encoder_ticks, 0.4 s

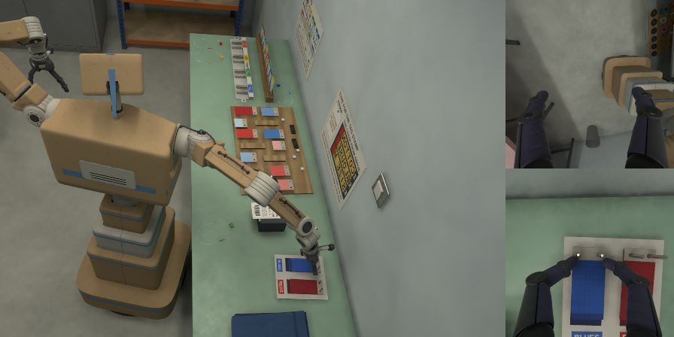R joints 69 128 -134 67 -13 21 -140, -145 -806 31, 6 -36 -93, -98 -18 1, 37, tips 0 -26 146, 0 28 147. L joints -9 132 18 124 -67 35 -128, 288 413 235, 0 0 -100, 0 -100 0, 126, tips 0 75 146, 0 -74 147. Torso joints 451. Base. Camera -915 -454 1528, 62 -2 -79, 16 -98 15
2832,3503,520,2809,1898,2290,460,37,0,-26,146,0,28,147,1950,3549,2253,3458,1289,2447,595,126,0,75,146,0,-74,147,451,0,0,2048

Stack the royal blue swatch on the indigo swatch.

2832,3503,520,2809,1898,2290,460,47,0,-32,146,0,30,147,1950,3550,2253,3458,1289,2447,595,126,0,75,146,0,-74,147,451,0,0,2048
